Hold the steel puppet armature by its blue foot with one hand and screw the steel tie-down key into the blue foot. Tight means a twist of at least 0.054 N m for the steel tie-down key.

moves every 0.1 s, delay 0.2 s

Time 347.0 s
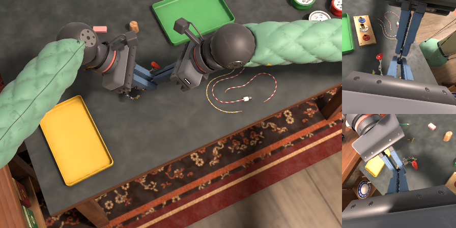C566 R486710365430571506528520594004e650680365 L484718365571571495492500400012e404649251

R501498500492508500500
R501498499486514501500
R501498499489511501500 L501498499
hold
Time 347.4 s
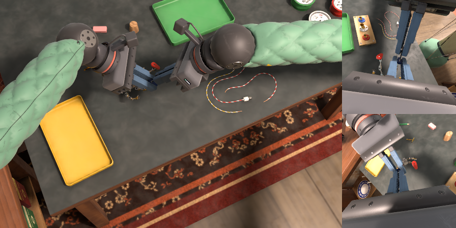C566 R486710365430571505535527590004e650681365 L484718365571571494492500400012e404649251

hold
hold
R502499499500500500531
hold
hold
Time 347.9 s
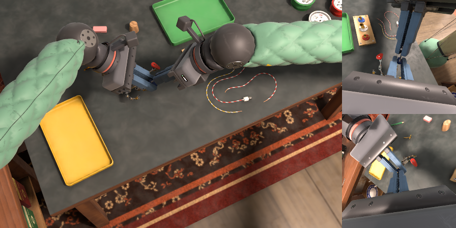C566 R486710365430571505540533585004e650681365 L484718365571571494492500400012e404649251

R501498500
hold
hold
R501498499
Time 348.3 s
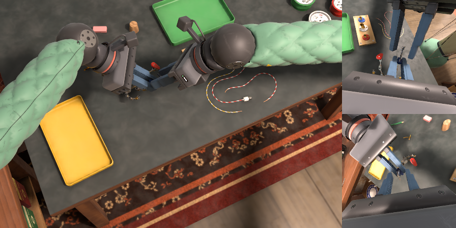C566 R486711365430571505540533585035e650682365 L484718365571571494492500400012e404649251

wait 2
R503496499
R506493499
R511488498 L501498499
R515485498 L501498498500502501500
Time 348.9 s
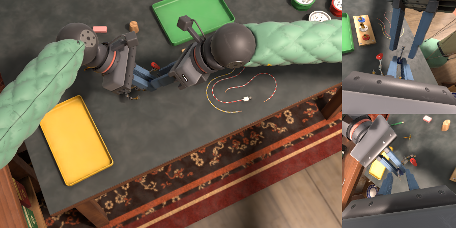C566 R486710365430571505540533585035e650681365 L484718365571571494492500400012e404649251

R518482498 L501499495501505502500
R519481499 L500501492501509503500
R518481497 L500503487501513505500
R517482498e512492499 L500504484501516507500
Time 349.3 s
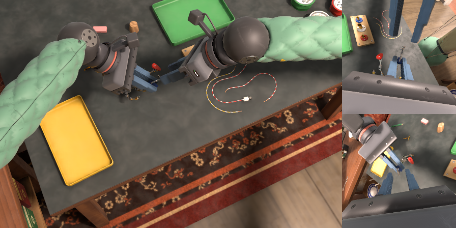C566 R493703364430571505540533585035e657678364 L484718363568572490485501401012e405649252

R517482498 L500506482503518509500e509495515
R516483498e511496498 L500508482504518510500e508492513
R516481499 L500508482505518511500e508490513
R515487498 L498514482505516512500e506494508
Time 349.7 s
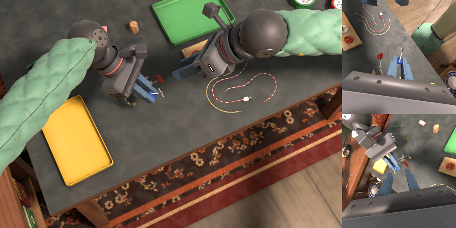C566 R500695364430571506540533585035e663673363 L483721356556580478462501408012e407645254

R513485498 L498514483507515513500
R511488498 L498514483508514513500
R509491499 L498517484510513514500
R508492499 L497518486511512514500
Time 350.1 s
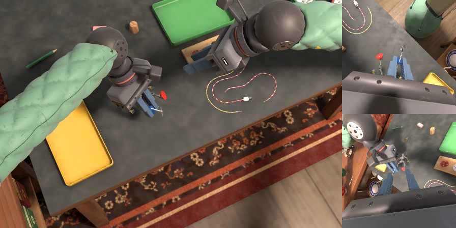C566 R505691363430571505540533585035e668671362 L482728349535591476442501419012e407641254

R507493499 L497519488512510514500e503493502
R507493499 L498519489512508514500e503492502
R506493499 L499518492511506512500e503495503
R506493499 L499515494510504510500
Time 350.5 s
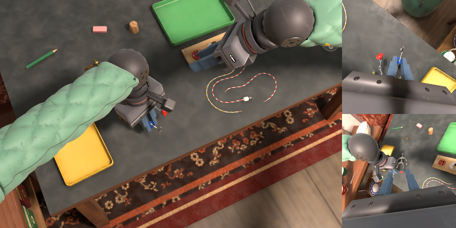C566 R508688363430571505540533585035e670670362 L481737344513598488430500428012e408637252

R506494499 L500510497507502507500
R505494499 L500506497505501505500
R504496499 L501503499
R503497499 L501501499501500501500
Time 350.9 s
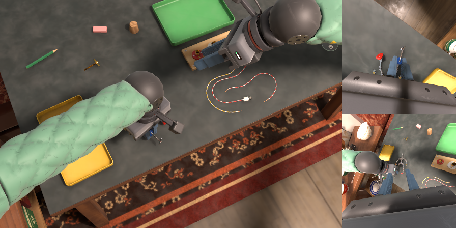C566 R510686363430571505540533585035e672670361 L480742342501600499427500431012e408636252

hold
R501498499
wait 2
L500499499500500500520
hold
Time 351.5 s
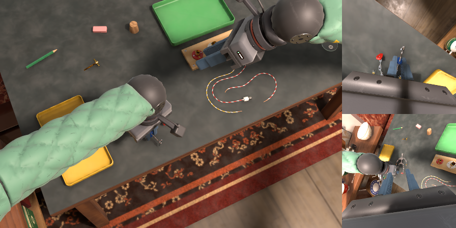C566 R510686363430571505540533585035e673669361 L480743342500600500427500431012e408636252

hold
hold
L501497499
L501494499
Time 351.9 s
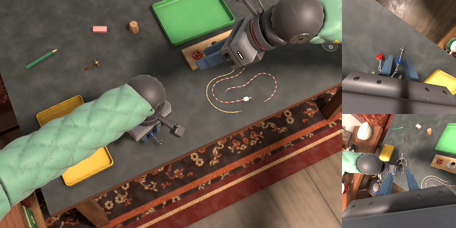C566 R510686363430571505540533585035e673669361 L480743342500600500427500431032e408636252

L501487499
L501480499
L501472500e503488499
L501464500
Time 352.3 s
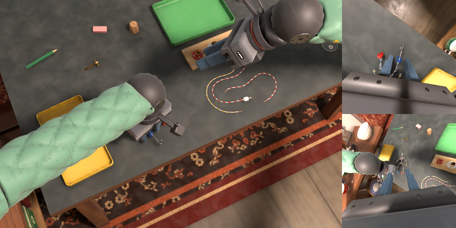C566 R510686363430571505540533585035e673669361 L480740342500600500427500431032e408635251

L501461500
L501461499
L501468499
L501478500e503492501
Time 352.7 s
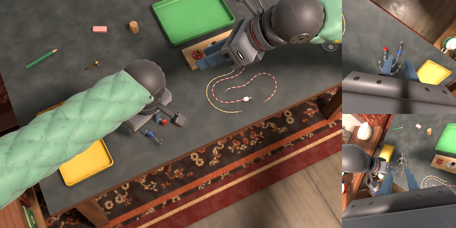C566 R510686363430571505540533585035e673669361 L480724342500600500427500431032e408628247

L500488500
L501494500
L501498499
hold
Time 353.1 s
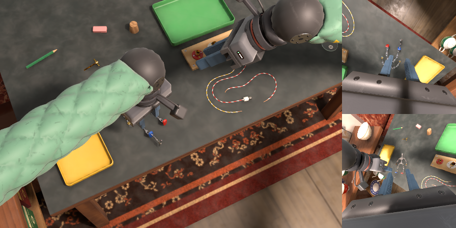C566 R510686363430571505540533585035e673669361 L480718342500600500427500431032e408625245

hold
L501498499
hold
hold
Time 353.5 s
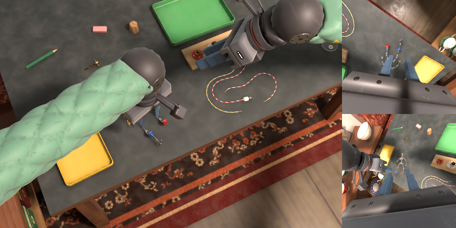C566 R510686363430571505540533585035e673669361 L480718342500600500427500431032e408625245

hold
hold
hold
hold
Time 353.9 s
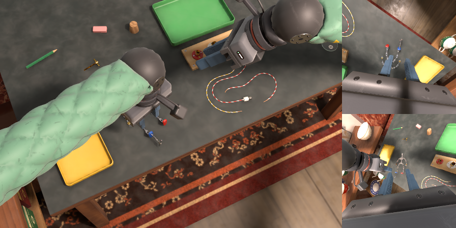C566 R510686363430571505540533585035e673669361 L480718342500600500427500431032e408625245

done
